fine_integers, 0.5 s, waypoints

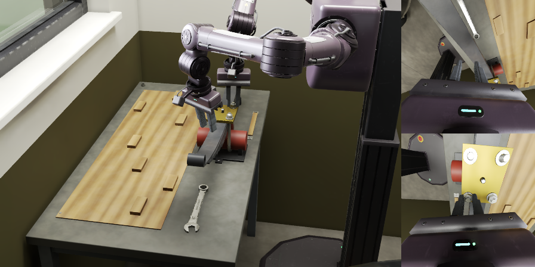R 379 -43 172, 0 0 -100, 99 14 0, 19. L 406 286 253, -14 -20 -97, 83 -56 0, 29. Base. Camera 149 1667 988, 17 -86 -48, -98 -19 -1
37908,-4340,17233,20535,23739,-20,1861,40641,28608,25257,26567,14060,-3317,2903,0,0,0

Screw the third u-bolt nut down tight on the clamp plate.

37836,-4378,17277,24850,19291,30,15,40635,28624,25251,26573,14064,-3306,2903,15,-1,1
